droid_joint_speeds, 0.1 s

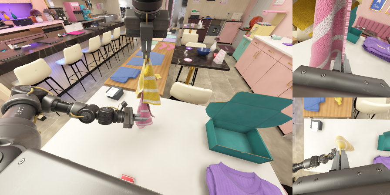R joints 148 -15 -106 72 -70 46 -12, 471 115 537, 29 10 -95, 25 -97 -2, 3. L joints 71 59 -114 131 9 -11 59, 432 115 186, 38 -86 -34, -91 -41 0, 3. Torso joints 756. Base. Head 15 45. Camera 129 22 674, 68 18 -71, 26 -97 0

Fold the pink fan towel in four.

[0.00, 0.00, 0.00, -0.01, 0.00, 0.01, -0.01, 1.00, -0.03, -0.07, -0.20, -0.09, 0.21, 0.05, -0.13, 1.00, -0.001, 0.000, 0.000, 0.00, 0.00, 0.00]
